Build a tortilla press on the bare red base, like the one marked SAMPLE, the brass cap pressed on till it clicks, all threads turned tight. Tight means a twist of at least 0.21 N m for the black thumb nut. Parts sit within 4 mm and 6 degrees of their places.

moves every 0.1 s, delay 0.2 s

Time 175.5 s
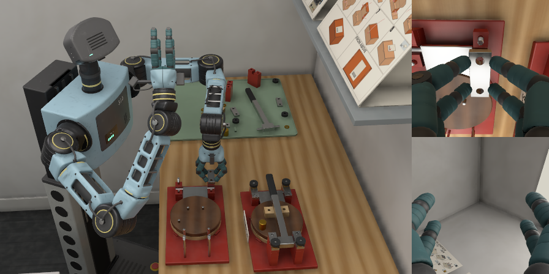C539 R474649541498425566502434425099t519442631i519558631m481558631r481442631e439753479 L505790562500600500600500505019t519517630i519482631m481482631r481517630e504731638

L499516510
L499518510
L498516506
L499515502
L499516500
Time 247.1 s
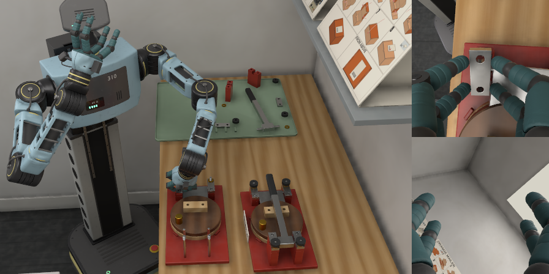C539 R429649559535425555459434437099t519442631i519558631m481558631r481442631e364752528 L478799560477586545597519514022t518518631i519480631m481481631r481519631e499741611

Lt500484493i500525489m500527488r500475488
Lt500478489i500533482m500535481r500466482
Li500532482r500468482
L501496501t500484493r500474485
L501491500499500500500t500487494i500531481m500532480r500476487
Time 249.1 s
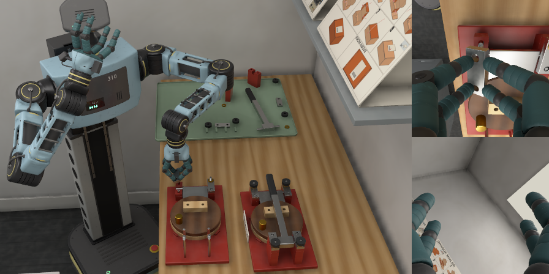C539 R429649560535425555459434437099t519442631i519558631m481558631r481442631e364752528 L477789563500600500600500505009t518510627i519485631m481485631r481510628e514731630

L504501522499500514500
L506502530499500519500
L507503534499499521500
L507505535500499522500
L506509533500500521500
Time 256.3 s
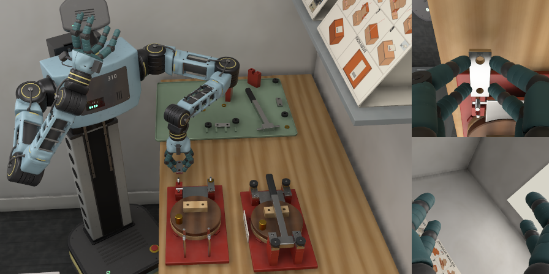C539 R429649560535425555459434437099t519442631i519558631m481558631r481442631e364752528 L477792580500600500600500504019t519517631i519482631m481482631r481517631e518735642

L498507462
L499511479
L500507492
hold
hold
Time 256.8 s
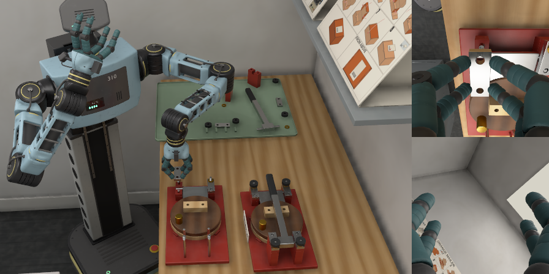C539 R429650559535424555459435437099t519442631i519558631m481558631r481442631e364752528 L476789563500600501600500504019t519517631i519482631m481482631r481517631e513735630

hold
hold
hold
hold
L500500502
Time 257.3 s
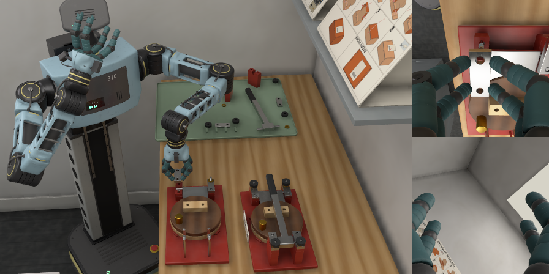C539 R429649559535425555459434437099t519442631i519558631m481558631r481442631e364752528 L477789563500600500600500504019t519517631i519482631m481482631r481517631e514735630

hold
hold
hold
L500509501
L500518501501499499500
L500520501
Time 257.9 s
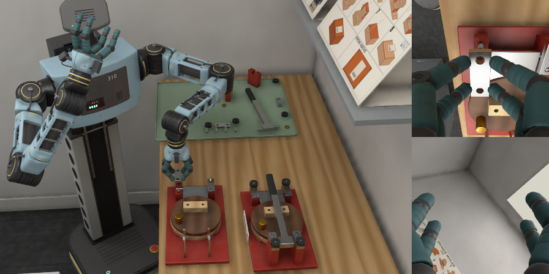C539 R429649560535425555459434437099t519442631i519558631m481558631r481442631e364752528 L477790563500600500600500504019t519517631i519482631m481482631r481517631e514735630

L499516501
L499514501
L499516501
L499517501
L500516501
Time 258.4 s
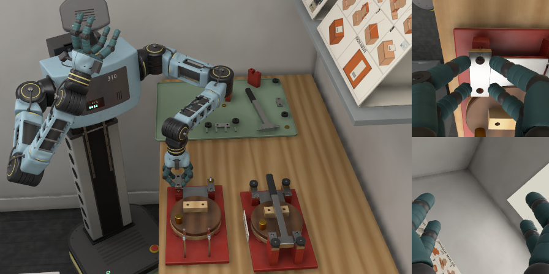C539 R429649559535425555459434437099t519442631i519558631m481558631r481442631e364752528 L477798563501600501600499505019t519517631i519482631m481482631r481517631e513739630

L500510501
hold
L499500501
hold
hold
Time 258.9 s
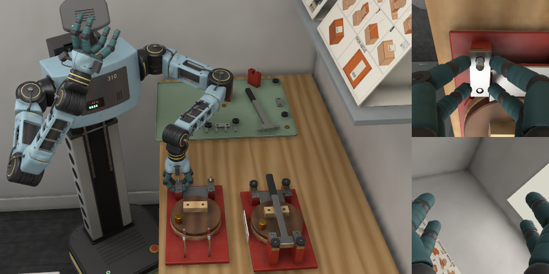C539 R429649560535425555459434437099t519442631i519558631m481558631r481442631e364752528 L477803563501600501600499505019t519517631i519482631m481482631r481517631e513741630

Lt500494498i500511496m500511496r500489496
Lt500498499i500504499m500504499r500496499
Lt500501500i500499500m500499500r500501500
Lt500503500i500497500m500497500r500503500
Lt500505500i500495500m500495500r500505500
Lt500505500i500494500m500494500r500506500
Li500496500m500496500r500504500
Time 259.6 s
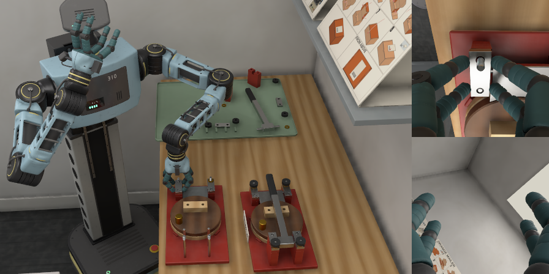C539 R429649560535425555459434437099t519442631i519558631m481558631r481442631e364752528 L477803563501600501600499505024t519520631i519480631m481480631r481520631e513741630

hold
L500497501
L501484502500499500500
L505471506500494500500t500496500i500504500m500504500r500496500
L520472521500479500500t500497499i500505499m500505499r500495499e512487524
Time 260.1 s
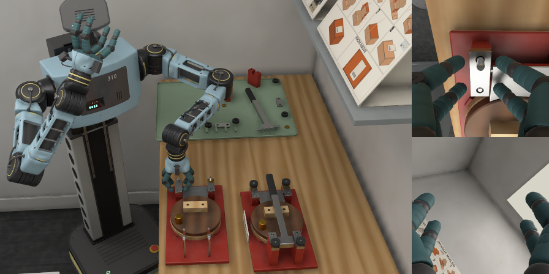C539 R429649559535425555459434437099t519442631i519558631m481558631r481442631e364752528 L477801563501600501600499506033t519524631i519475631m481475631r481524631e513740630

L537482538501463500500t500497500i500504500m500504500r500497500e518491544
L549491549501452501500t500498500i500504499m500505499r500496499e519493558
L553497554502447501500t500501500i500499500m500499500r500501500
L554499555502446500500t500497499i500505499m500505499r500495499
L553500555503445500500t500500501i500499501m500499501r500501501
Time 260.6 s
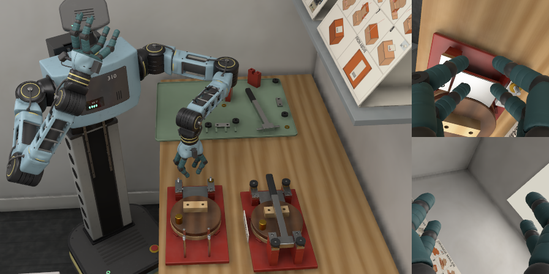C539 R429650560536425555459434437099t519442631i519558631m481558631r481442631e364752528 L492794578499600501583500555024t519520631i519480630m481481631r481520630e520736649

L553500555503445499500t500500501
L553500555503445499500i500498501
L554500555503445499500
L554500555503445499500m500499500
L553500555503445499500
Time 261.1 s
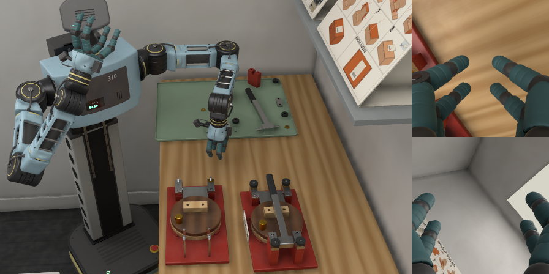C539 R429649560536425555459434437099t519442631i519558631m481558631r481442631e364752528 L516794602497600503515498599025t519520631i519480631m481480631r481520631e518735677

L553500554504446498500
L553500554504446498500
L553500554504446498500
L553499554504446497500
L553499554504446497500
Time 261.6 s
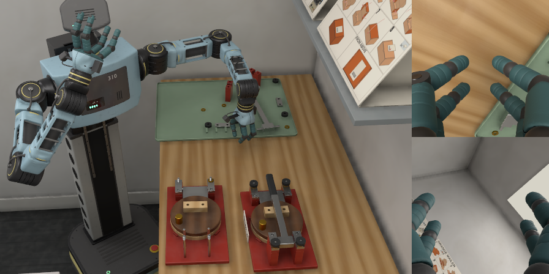C539 R429649560536425555459434437099t519442631i519558631m481558631r481442631e364752528 L540794626495600505437494577025t519520631i519480631m481479631r481520631e512733694

L553499554504446497500
L553499554504446497500
L552499554505446496500
L552499554505446496500
L552499553505446496500
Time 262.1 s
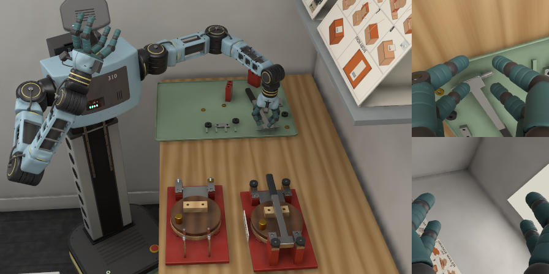C539 R429649560536425555459434437099t519442631i519558631m481558631r481442631e364752528 L563794650494600506400493504025t519520631i519480631m481479631r481520631e509732698

L550502550505449496500
L536512538504462496500
L521521522503478497500
L508519510502490498500
hold
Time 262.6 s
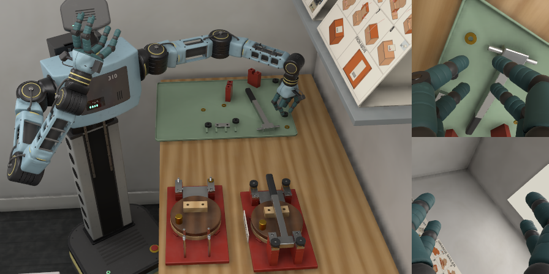C539 R429649560536425555459434437099t519442631i519558631m481558631r481442631e364752528 L582797669493599507419498442025t519520631i519480631m481479631r481520631e513734691

hold
hold
hold
hold
hold
L498499499
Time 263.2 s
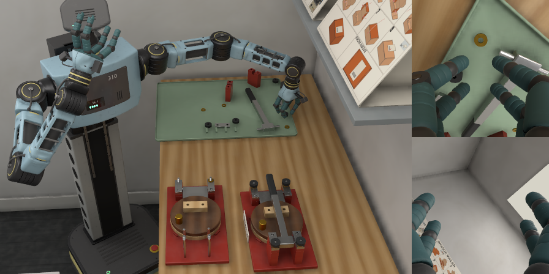C539 R429649560536425555459434437099t519442631i519558631m481558631r481442631e364752528 L583800670493599508421499439025t519520631i519480631m481479631r481520631e514735690

hold
L498498499
hold
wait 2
L499512500
L499525500501501499500
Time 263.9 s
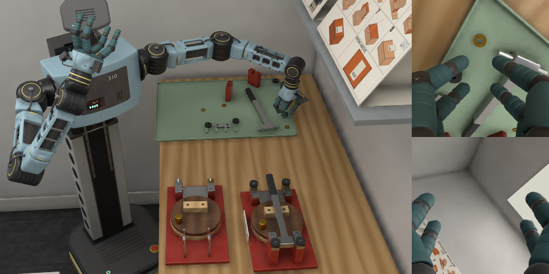C539 R429649560536425555459434437099t519442631i519558631m481558631r481442631e364752528 L583800670493599508421500439025t519520631i519480631m481479631r481520631e514735690

L499533500
L499531501
L499524501
L499517501t500495500i500505500m500506500r500494500
L498509501
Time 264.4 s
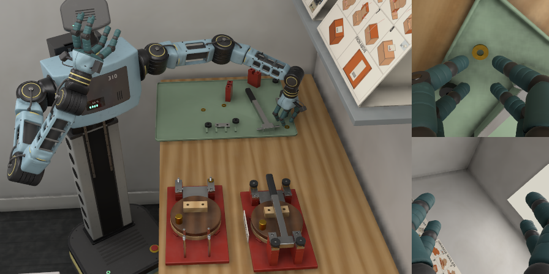C539 R429649560536425555459434437099t519442631i519558631m481558631r481442631e364752528 L583812670494599509420500440025t519520631i519480631m481479631r481520631e515738687

Lt500494500i500505500m500506500r500494500
Lt500495500i500505500m500506500r500494500
L500502501t500495500i500505500m500506500r500494500
Lt500495500i500505500m500506500r500494500
Lt500495500i500505500m500506500r500494500
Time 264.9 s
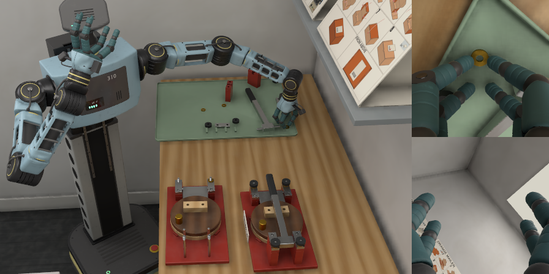C539 R429649560535425555459434437099t519442631i519558631m481558631r481442631e364752528 L582814670494599508420500440011t519514631i519487631m481488631r481512631e515738686

Lt500495500i500505500m500506500r500494500
Lt500494500i500506500
Lt500497500i500506500
Li500503499m500504498r500496498
Lt500495497i500507496m500509496r500491496
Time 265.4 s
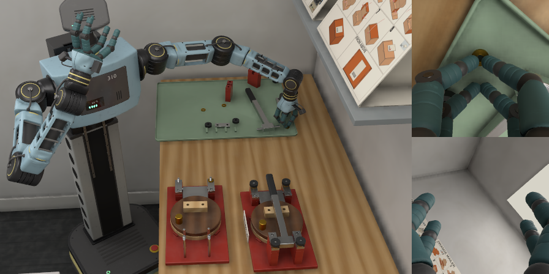C539 R429649560535425555459434437099t519442631i519558631m481558631r481442631e364752528 L583814670495600508420501440002t518509631i519491631m481494632r481506632e515738687

Lt500492496i500512494m500513493r500487493
Lt500491495i500514493m500515492r500485492
Lt500491496m500514493r500486493
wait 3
L499501501
L499496501
L499487501
L499469500
L497450499
L494436497500502500500
L489431492500505500500
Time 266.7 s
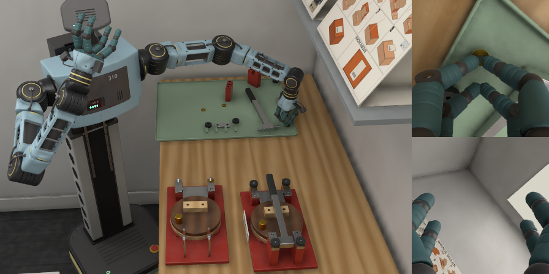C539 R430649560536425555459434437099t519442631i519558631m481558631r481442631e364752528 L583808670494599509420501440002t518509631i519491631m481494631r481505631e514736689

L476440479499512500500
L462455466499519500500
L451474455498525501500
L445487450498528501500
L442496447498530501500
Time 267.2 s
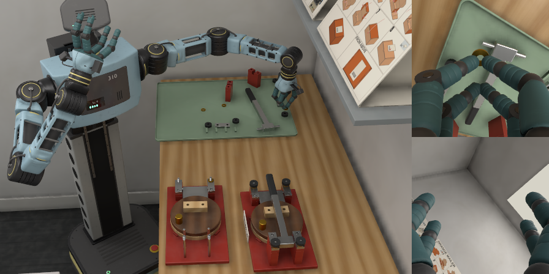C539 R429649560535425555459434437099t519442631i519558631m481558631r481442631e364752528 L574783661497600508411501454002t518509631i519491631m481494631r481505631e510731697

L441499446498530501500
L441500446498530501500
L441500446498530501500
L441499446499530501500
L441499446499530501500
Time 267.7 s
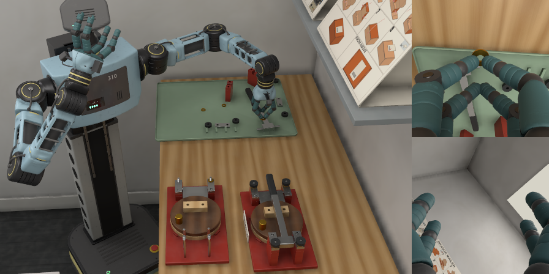C539 R429649560535425555459434437099t519442631i519558631m481558631r481442631e364752528 L550782638501600507400501497002t518509631i519491631m481494631r481505631e509730698

L441499446499531500500
L441500446499531500500e518508463
L441500446499531500500e518507455
L441499446500530500500e517506447
L441499446500530500500e514506441
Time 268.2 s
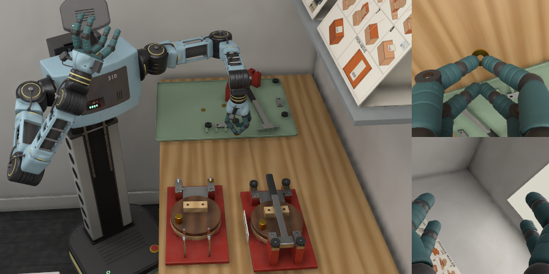C539 R429649560535425555459434437099t519442631i519558631m481558631r481442631e364752529 L526782613504600506409501542002t518509631i519491631m481494631r481505631e516734684

L441499446500530500500
L441499446501530499500
L441499446501531499500
L441499446501531499500
L443501449501529500500
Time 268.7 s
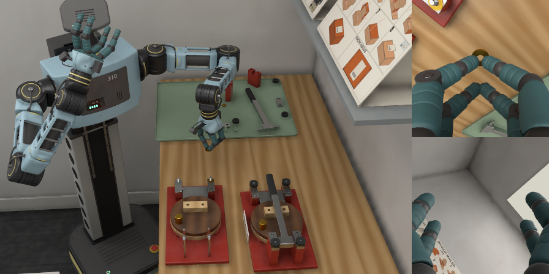C539 R429649560535425555459434437099t519442631i519558631m481558631r481442631e364752528 L501782589508600505437501577002t518509631i519491631m481494631r481505631e520737655

L454508459500523500500
L467514472500516500500e487503464
L482512486499509500500e492502481
hold
L498502500
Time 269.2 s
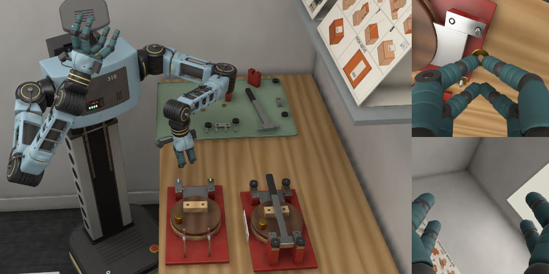C539 R429649559535424555459435437099t519442631i519558631m481558631r481442631e364752528 L482785570510599504468500595002t518509631i519491631m481494631r481505631e515738633

hold
hold
hold
hold
hold
L500500502
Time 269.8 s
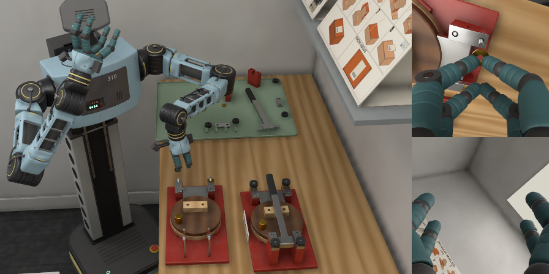C539 R429649559535425555459434437099t519442631i519558631m481558631r481442631e364752528 L481786570510599503470501595002t518509631i519491631m481494631r481505631e515739633

hold
hold
hold
L500510501
L500520501501500500500
L500525501
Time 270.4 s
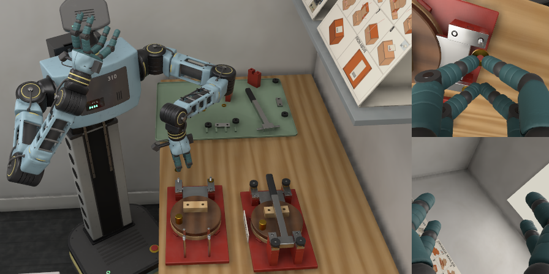C539 R429649560535425555459434437099t519442631i519558631m481558631r481442631e364752528 L481787570510599502470501595002t518509631i519491631m481494631r481505631e515739634

L499522501
L499516501
L499511502
hold
L500502501
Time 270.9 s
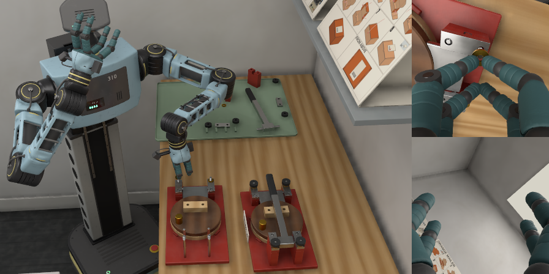C539 R429649560535425555459434437099t519442631i519558631m481558631r481442631e364752528 L481796570510599504470499595002t518509631i519491631m481494631r481505631e514743634

hold
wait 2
Lt500493497i500512495m500511494r500489494
Lt500500499i500503498m500501498r500499498
Lt500509500i500492500m500489500r500511500
Lt500511500i500489500m500486500r500515500
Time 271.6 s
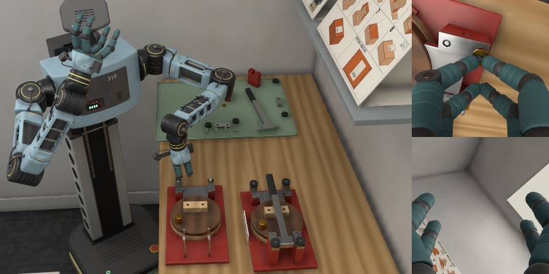C539 R429649560535425555459434437099t519442631i519558631m481558631r481442631e364752528 L481796570510599503470500595002t518509631i519491631m481494631r481506631e514743634

Lt500510500i500488500
Lt500505500i500493500
Li500497500r500503500
hold
L502496505500499500500t500507500i500493500m500492500r500507500
